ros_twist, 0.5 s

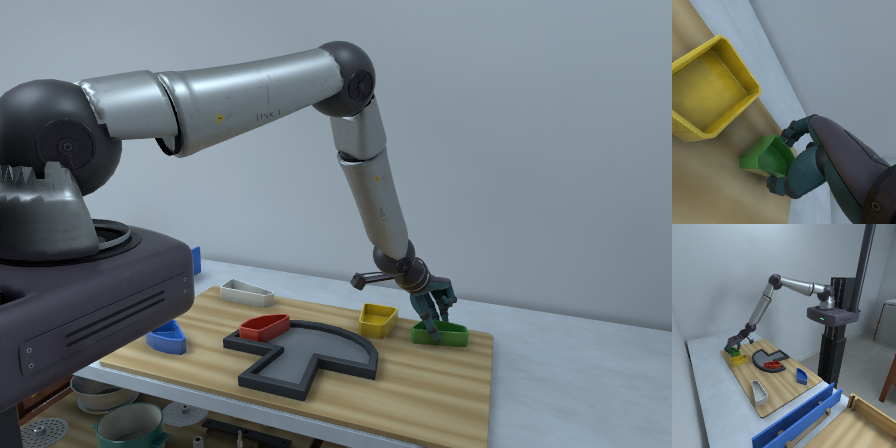R 683 -263 42, 10 -43 -90, 99 9 6, 52, tips 15 12 125, 24 77 126, 7 80 126, -10 41 66, -22 39 59. Base. Camera -260 -448 501, 88 40 -25, 42 -91 3

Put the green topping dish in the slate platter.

twist: {linear: {x: -0.001, y: 0.000, z: 0.001}, angular: {x: 0.00, y: 0.00, z: 0.00}}
gripper: {position: 0.034}
thumb: {thumb_x: 0.002, thumb_y: 0.026, thumb_z: -0.002}
index: {index_x: -0.001, index_y: -0.008, index_z: -0.002}
middle: {middle_x: -0.002, middle_y: -0.013, middle_z: -0.002}
ring: {ring_x: 0.000, ring_y: 0.000, ring_z: -0.004}
little: {little_x: 0.000, little_y: 0.001, little_z: -0.005}
cmd_vel: {linear: {x: 0.000, y: 0.000}, angular: {z: 0.000}}
